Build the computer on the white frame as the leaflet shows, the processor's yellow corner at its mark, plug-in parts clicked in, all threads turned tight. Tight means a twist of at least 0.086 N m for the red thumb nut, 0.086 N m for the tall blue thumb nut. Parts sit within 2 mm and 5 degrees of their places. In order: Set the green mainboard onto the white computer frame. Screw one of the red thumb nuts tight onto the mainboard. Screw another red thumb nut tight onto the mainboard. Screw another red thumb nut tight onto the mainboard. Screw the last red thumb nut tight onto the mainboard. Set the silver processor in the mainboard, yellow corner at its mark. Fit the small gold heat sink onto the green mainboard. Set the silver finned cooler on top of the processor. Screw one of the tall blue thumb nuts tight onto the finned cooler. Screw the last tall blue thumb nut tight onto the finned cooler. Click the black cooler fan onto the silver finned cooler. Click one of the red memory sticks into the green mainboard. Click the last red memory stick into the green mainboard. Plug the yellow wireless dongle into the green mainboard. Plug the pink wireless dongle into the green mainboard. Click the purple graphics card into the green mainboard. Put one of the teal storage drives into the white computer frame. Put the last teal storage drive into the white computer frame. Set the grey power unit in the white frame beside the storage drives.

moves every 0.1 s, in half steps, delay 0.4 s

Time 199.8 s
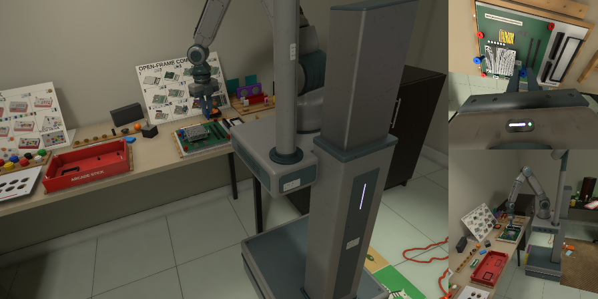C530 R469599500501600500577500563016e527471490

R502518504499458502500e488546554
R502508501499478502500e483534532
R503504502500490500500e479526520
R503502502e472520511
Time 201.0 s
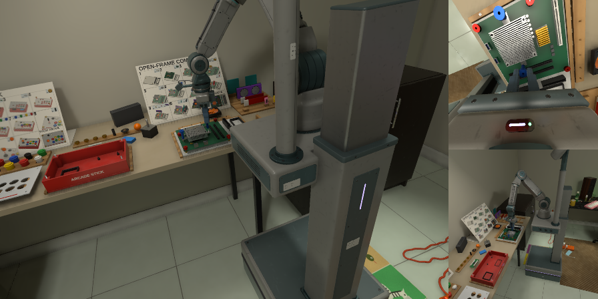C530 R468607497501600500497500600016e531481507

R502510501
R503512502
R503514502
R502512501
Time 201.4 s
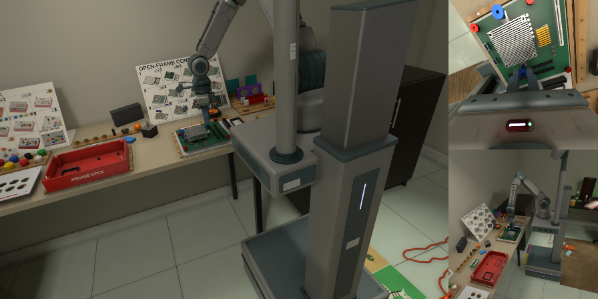C530 R468608497501600500497500600016e530482508

R502506501500508500500
R502504501500546500500
R502504501500588500500
R502504501500610500500
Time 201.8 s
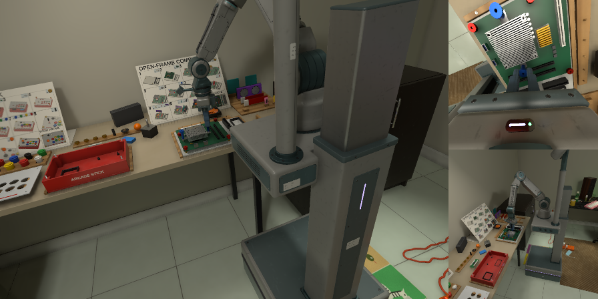C530 R468611497501600499497501600016e529483508

R502504501500616500500
R502504501500618500500
R502504501500618500500
R502502501500618500500
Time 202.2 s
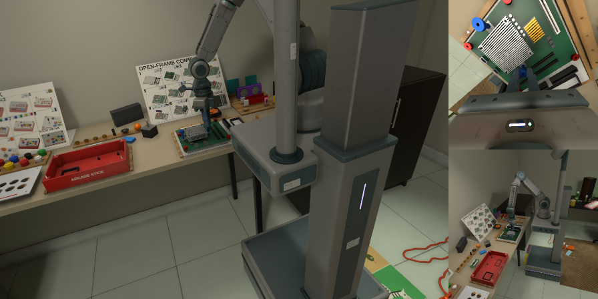C530 R468611497501600499537500593015e526482506

R502502501500618500500
R501502503500616500500
R501502503500616500500
R501502503500616500500
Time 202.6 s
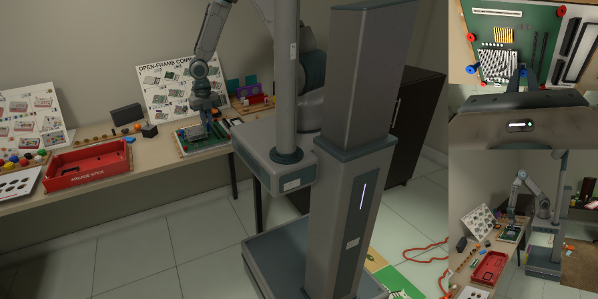C530 R468611497500600499594500535015e521478498

R501502503500616500500
R501502503500616500500
R502502504500616500500
R502502504498616499500
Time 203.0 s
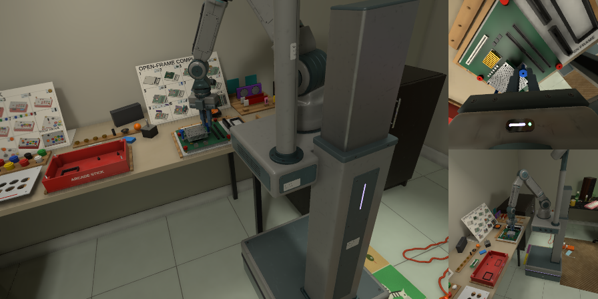C530 R468611497500600499589499454015e517475491

R502502504498616499500
R502502504500614500500e450510451
R503502502500614500500
R503502502500616500500
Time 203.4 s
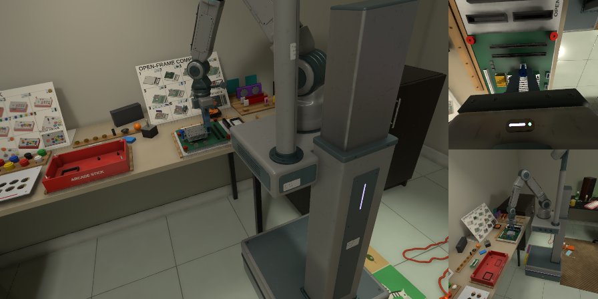C530 R468611497500600500525500403015e512474484

R503502502500616500500
R503502502500614500500
R503502502500614500500
R503502502500616500500
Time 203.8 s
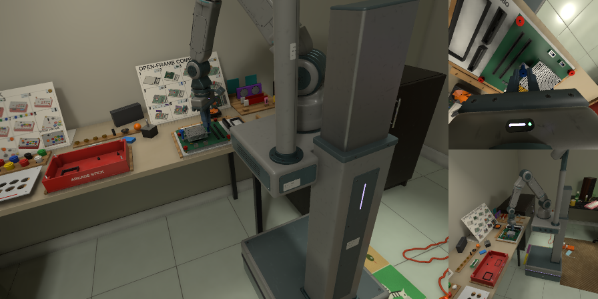C530 R468611497501600500446500416015e508474477

R504502500500616500500
R504502500500614500500
R504502500500614500500
R504502500500616500500
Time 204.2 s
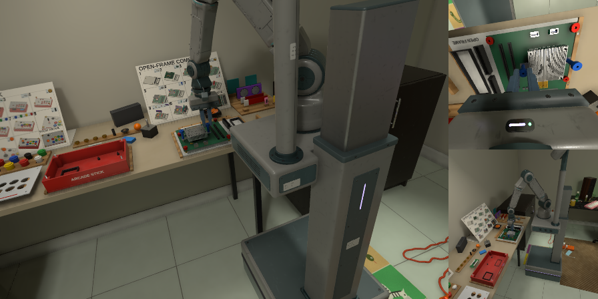C530 R468611498501600500401501483015e503474470

R504502500500616500500
R503502499500616500500
R503502499500616500500e452534436
R503502499500616500500
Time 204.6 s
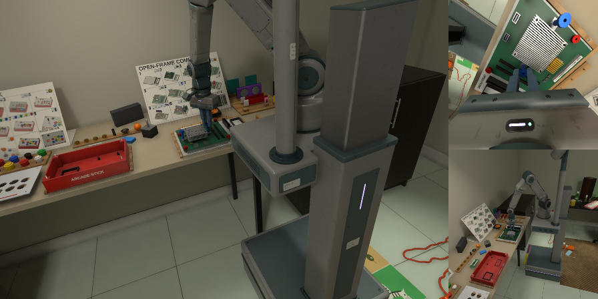C530 R468611498501600500421501562015e499475463

R502502501500614500500
R502502501500614500500
R502502501500616500500
R502502501500616500500
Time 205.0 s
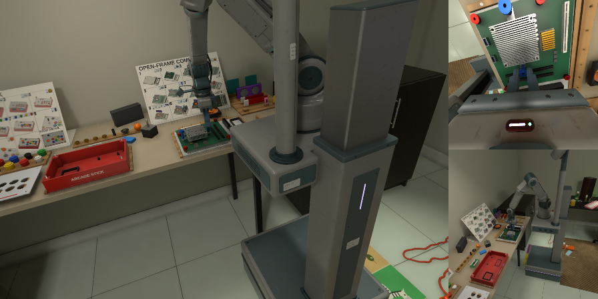C530 R469611497501600500493500600015e494478455

R502502501502608501500e458546437
R502502501502570501500
hold
R502502501500504500500
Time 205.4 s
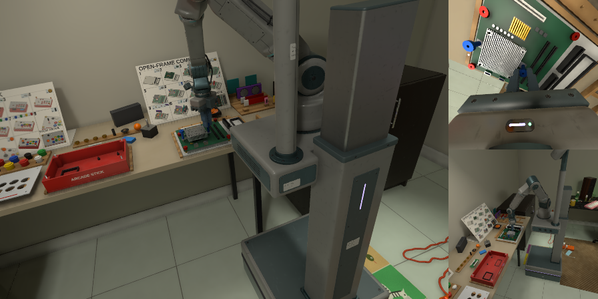C530 R468611497501600500569500572015e489482446

hold
hold
R502502501500498500511
hold
